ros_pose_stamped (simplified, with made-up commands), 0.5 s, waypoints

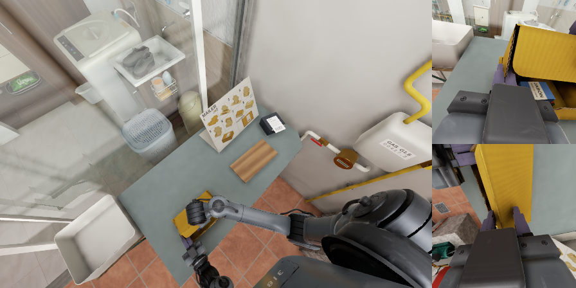R 298 -15 1046, 3 0 -100, 100 6 3, 40. L 287 100 978, 98 3 -17, 2 -100 -2, 6. Base. Camera 210 -38 1894, 36 -27 -89, -61 -79 0
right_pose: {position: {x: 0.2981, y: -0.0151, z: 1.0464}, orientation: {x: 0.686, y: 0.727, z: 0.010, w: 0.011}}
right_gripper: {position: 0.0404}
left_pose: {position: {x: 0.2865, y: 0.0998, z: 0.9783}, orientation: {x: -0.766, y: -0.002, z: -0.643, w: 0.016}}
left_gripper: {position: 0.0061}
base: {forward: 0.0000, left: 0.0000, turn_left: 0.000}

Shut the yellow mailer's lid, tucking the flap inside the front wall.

right_pose: {position: {x: 0.3025, y: -0.0159, z: 1.0404}, orientation: {x: 0.688, y: 0.724, z: 0.037, w: 0.034}}
right_gripper: {position: 0.0335}
left_pose: {position: {x: 0.2858, y: 0.0980, z: 0.9800}, orientation: {x: -0.765, y: -0.002, z: -0.644, w: 0.016}}
left_gripper: {position: 0.0002}
base: {forward: 0.0007, left: -0.0005, turn_left: 0.000}
